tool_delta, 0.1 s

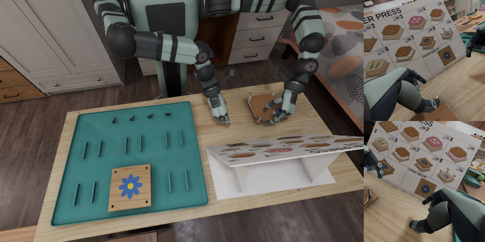R 156 547 346, 45 89 3, 3 1 -100, 30, tips 13 10 105, 12 69 106, 5 37 62, -9 34 55. L 319 550 352, -49 87 -1, -4 -1 100, 29, tips 12 -10 104, 13 -69 105, 5 -36 62, -9 -34 55. Base. Camera 619, -3 85 52, 100 4 0

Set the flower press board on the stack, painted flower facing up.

R494504497500501500499t500500500i500500500m500500500r500500500 L506497502500499500499t500500500i500500500m500500500r500500500 B500500499
